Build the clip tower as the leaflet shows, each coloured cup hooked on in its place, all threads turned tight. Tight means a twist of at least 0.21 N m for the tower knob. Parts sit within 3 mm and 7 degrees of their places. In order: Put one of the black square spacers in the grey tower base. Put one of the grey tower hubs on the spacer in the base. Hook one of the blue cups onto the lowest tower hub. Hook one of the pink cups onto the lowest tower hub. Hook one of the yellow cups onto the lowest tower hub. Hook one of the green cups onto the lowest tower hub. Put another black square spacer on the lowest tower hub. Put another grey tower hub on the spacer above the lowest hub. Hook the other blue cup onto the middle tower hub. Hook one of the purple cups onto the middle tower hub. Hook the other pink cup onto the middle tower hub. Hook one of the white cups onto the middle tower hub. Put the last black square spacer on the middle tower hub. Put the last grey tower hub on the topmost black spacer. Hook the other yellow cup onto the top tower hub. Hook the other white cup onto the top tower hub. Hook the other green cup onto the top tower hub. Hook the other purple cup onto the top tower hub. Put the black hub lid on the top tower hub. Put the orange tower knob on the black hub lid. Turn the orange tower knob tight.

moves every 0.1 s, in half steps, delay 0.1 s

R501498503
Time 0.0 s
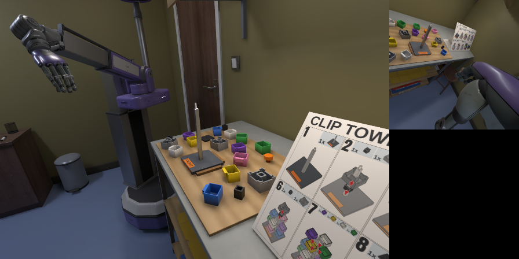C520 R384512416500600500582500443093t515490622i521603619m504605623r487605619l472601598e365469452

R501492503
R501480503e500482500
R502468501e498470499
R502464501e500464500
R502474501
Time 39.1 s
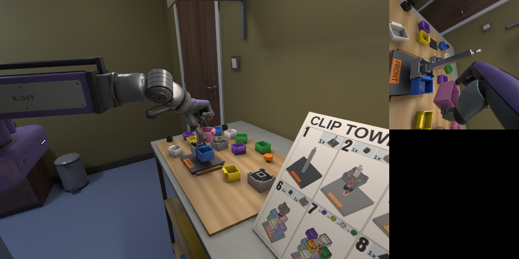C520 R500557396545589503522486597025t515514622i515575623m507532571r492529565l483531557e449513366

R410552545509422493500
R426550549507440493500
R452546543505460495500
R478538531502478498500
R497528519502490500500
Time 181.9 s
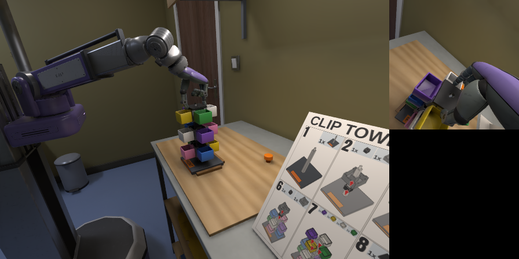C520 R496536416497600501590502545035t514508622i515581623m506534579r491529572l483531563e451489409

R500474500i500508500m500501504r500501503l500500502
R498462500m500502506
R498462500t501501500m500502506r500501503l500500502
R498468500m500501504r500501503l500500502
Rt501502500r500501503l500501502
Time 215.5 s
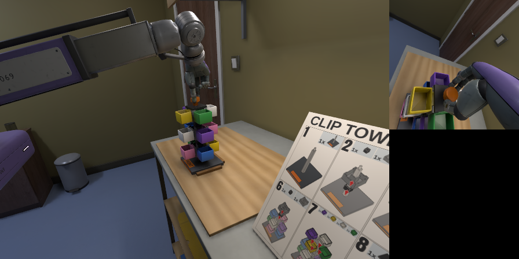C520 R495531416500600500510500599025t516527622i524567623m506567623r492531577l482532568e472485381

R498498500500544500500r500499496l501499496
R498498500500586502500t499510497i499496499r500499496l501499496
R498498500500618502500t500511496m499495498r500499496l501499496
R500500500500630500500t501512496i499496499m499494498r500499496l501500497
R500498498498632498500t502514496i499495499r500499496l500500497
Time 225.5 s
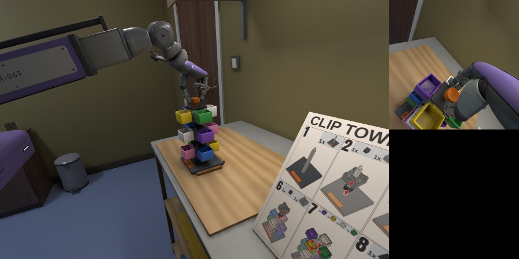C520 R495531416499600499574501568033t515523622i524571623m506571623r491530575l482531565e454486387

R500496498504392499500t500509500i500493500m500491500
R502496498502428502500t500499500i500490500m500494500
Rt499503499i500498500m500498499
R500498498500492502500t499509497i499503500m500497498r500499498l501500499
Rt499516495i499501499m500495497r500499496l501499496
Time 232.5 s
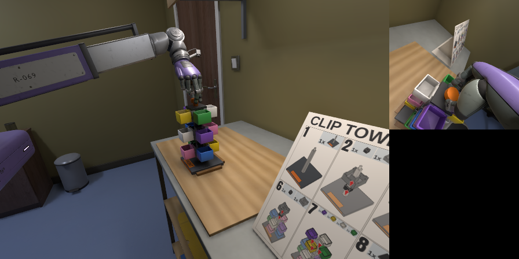C520 R495532416501600501540501408023t515528622i525565623m507567623r492528564l483531556e460485425

R498496498500570502500
R498496500500562502500
R498496500500532502500
hold
Rt511529487m498483493
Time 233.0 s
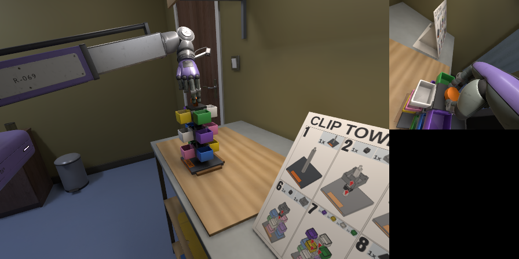C520 R495532416501600501506501400023t514528622i525565623m507568623r492528564l483531556e469485429

hold
R496496501502484500500
R498496498502452500500
R498496498500442500500t505515495i498491498m499492497r500500499
R498496498500460500500t498500500i500499500m501501500r500500501
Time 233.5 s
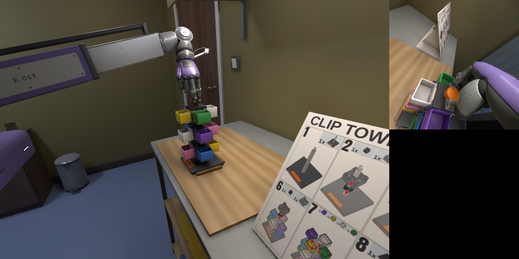C520 R495532416500600501512501401023t516528622i525565623m506567623r492528564l483531556e466485428

R500498500500484500500i501500500r499500500
R500498498502494500500t495500500m501502501r500500499
Rt497500499i500500499m500501500r500500499
R497498496500496500500t498499500m500501500
Rt499495499i499505499m500505499r500500501l500500501
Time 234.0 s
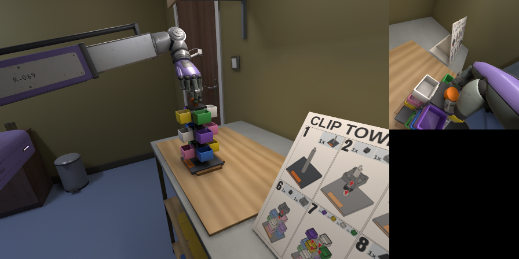C520 R495531416500600502536501407027t516526622i525567623m507569623r492528564l483531556e461485425

Rt499492500i499509500m500509500r499501505l500500502
Rt500494500i499508500m500507500l500500505
Rt500498500i499504500m500502500r499503507l499500507
R500498498i499500500r500502507l499501510
R500496498t501500500i500500501r500501507
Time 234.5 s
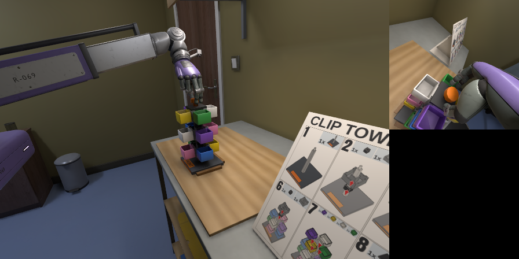C520 R495531416500600501537501407042t514519622i524576623m507577623r492529569l483531560e461485425

R500486498l500501504
R499470496r500500502l500501502
R499454494500494500500i500500499l500500503
R502444488500482500500
R509450475500458500500t500496500i500504499m500504500l500500501
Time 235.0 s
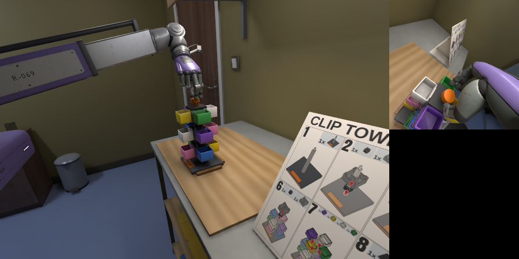C520 R495527416500600501538501408042t515519622i524576623m507576623r492531577l482532569e461481425

R513460464500436500500t500493500i500507500m500506500l500500501
R516472455500420498500
R520476451500414498500
R519482449502412498500
R519482449502412498500
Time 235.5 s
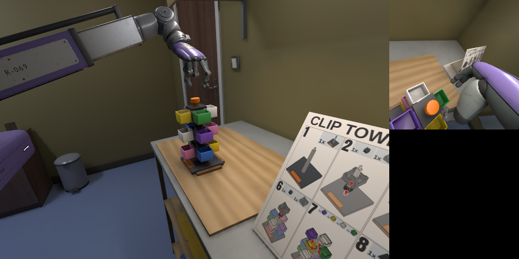C520 R499518408499600500579501438054t515513622i524582623m507582623r492531578l481532570e454474410

R520482451502410498500
R520482451500410498500
R520482451502412498500
R520484451502412498500
R520484453502418498500
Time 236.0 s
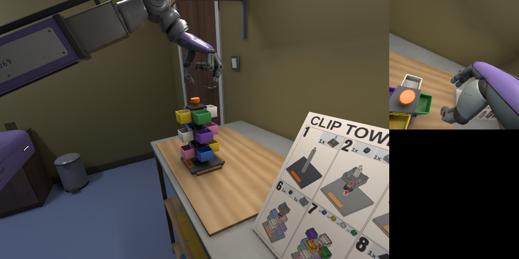C520 R504514397499600500600501507055t515512622i524583623m507582623r492531578l481532571e454471383

R517486459502430498500
R512488470502448498500
R508492481502466500500
R503496490500484500500
R499498496500494500500
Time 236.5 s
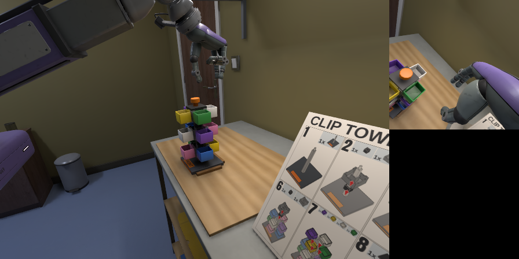C520 R507511389500600500583499556055t515512622i524583623m507582623r492531578l481532571e462469366

R498500498
hold
hold
hold
hold
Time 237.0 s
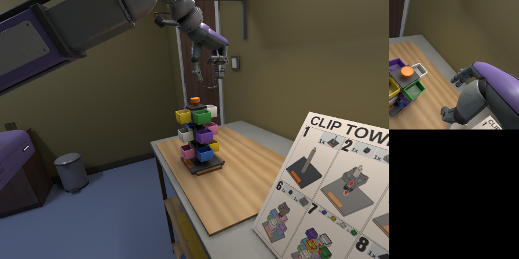C520 R508511388500600500581499558055t515512622i524583623m507582623r492531578l481532571e463469365

hold
hold
hold
hold
hold
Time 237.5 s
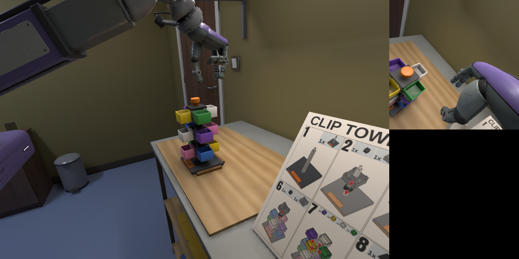C520 R508511388500600500581499558055t515512622i524583623m507582623r492531578l481532571e463469365

done
